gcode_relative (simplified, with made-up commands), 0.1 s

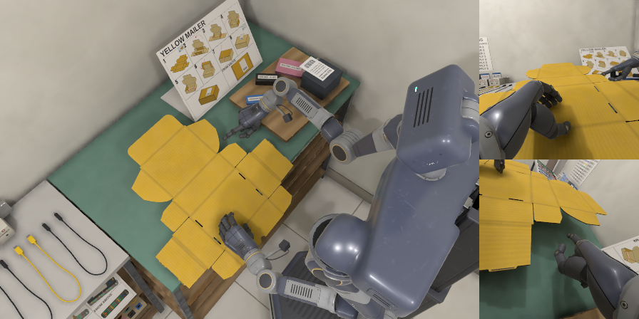R 596 -153 789, 9 15 -98, 49 86 18, 0, tips 39 83 86, 27 143 97, 5 40 64, -10 38 58, -18 28 68. L 397 142 800, 57 -56 -60, -80 -20 -57, 46, tips 17 -16 124, 21 -77 125, 4 -77 125, -13 -78 122, -28 -80 110. Base. Camera 55 555 2039, 33 -41 -85, -78 -63 0

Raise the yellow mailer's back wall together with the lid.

T1 M100 (little) -0.4 0.8 -1.4
T2 G91 G1 X0.0 Y0.0 Z0.0 A0.0 B0.0 C0.0 S48.2
